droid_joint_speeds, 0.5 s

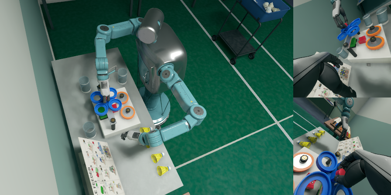R joints 114 -8 -86 68 97 -57 1, 499 205 260, 1 3 -100, 25 97 3, 16, tips 16 28 124, 22 58 124, 4 61 124. L joints 64 99 -47 93 124 -69 -52, 438 500 223, 0 0 -100, -72 70 0, 85, tips 15 3 125, 21 -97 126, 4 -96 125. Torso joints 190. Base. Camera 652 820 1330, -31 -43 -85, -91 39 13

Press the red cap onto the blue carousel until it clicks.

[0.03, 0.00, 0.03, 0.00, 0.02, -0.03, 0.00, 0.78, -0.003, -0.066, 0.024, 0.004, 0.037, 0.014, -0.001, 0.025, 0.008, 0.00, 0.01, 0.00, 0.01, 0.00, 0.01, 0.00, 0.12, 0.000, 0.000, 0.000, 0.000, 0.000, 0.000, 0.000, 0.000, 0.000, 0.001, 0.000, 0.000, 0.000]
